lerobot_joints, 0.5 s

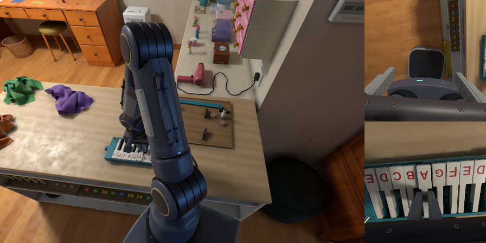R joints 27 28 -9 123 -34 21 -109, 317 -380 823, 0 0 -100, 97 26 0, 9. L joints -37 18 3 87 -16 89 42, 375 43 1175, 0 0 -100, 0 -100 0, 110. Torso joints 529. Base. Head -68 52. Camera 0 -71 1536, 23 -57 -79, -93 -37 0
{"right_j1.pos": 27.3, "right_j2.pos": 27.5, "right_j3.pos": -9.3, "right_j4.pos": 122.7, "right_j5.pos": -33.9, "right_j6.pos": 21.5, "right_j7.pos": -109.4, "right_grip.pos": 8, "left_j1.pos": -37.3, "left_j2.pos": 17.7, "left_j3.pos": 2.7, "left_j4.pos": 86.5, "left_j5.pos": -16.1, "left_j6.pos": 89.1, "left_j7.pos": 42.1, "left_grip.pos": 100, "t1.pos": 528.7, "forward.pos": 0.0, "left.pos": 0.0, "turn_left.pos": 0.0, "pan.pos": -68.2, "tilt.pos": 51.8}

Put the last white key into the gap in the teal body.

{"right_j1.pos": 27.7, "right_j2.pos": 29.0, "right_j3.pos": -9.4, "right_j4.pos": 122.3, "right_j5.pos": -34.0, "right_j6.pos": 20.7, "right_j7.pos": -109.4, "right_grip.pos": 18, "left_j1.pos": -37.3, "left_j2.pos": 17.8, "left_j3.pos": 2.7, "left_j4.pos": 86.5, "left_j5.pos": -16.1, "left_j6.pos": 89.1, "left_j7.pos": 42.1, "left_grip.pos": 100, "t1.pos": 528.6, "forward.pos": 0.0, "left.pos": 0.0, "turn_left.pos": 0.0, "pan.pos": -68.2, "tilt.pos": 51.8}
